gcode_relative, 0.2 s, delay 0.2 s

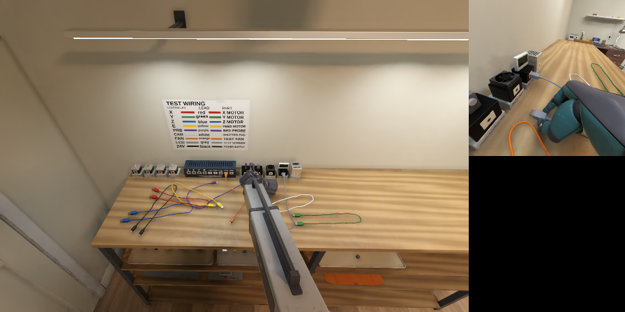R 707 -253 864, 48 -17 -86, -34 -94 0, 0, tips 16 35 121, 16 61 122, 6 33 80, -8 30 72, -16 31 63. Base. Camera 35 145 1704, 74 -23 -64, -30 -95 0

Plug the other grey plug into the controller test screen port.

G91 G1 X-0.6 Y0.2 Z6.4
M100 (thumb) -1.7 -10.2 4.1
M100 (index) -1.9 9.6 2.9
M100 (middle) 0.6 -0.4 -2.4
M100 (ring) 0.1 -0.7 -2.1
M100 (little) 0.0 -0.6 -1.2
